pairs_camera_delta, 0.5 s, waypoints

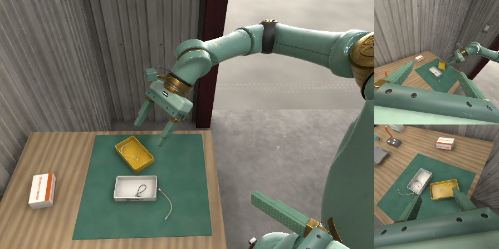R -95 17 706, -53 82 22, -68 -56 47, 77. L 52 128 335, -66 -34 67, 74 -44 50, 110. Camera 633, 3 -67 -74

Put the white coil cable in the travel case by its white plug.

R: position x=+21 y=-36 z=-11 grip=+33 | L: position x=+0 y=+0 z=+0 rotation rx=+0.0 ry=+0.0 rz=+0.0
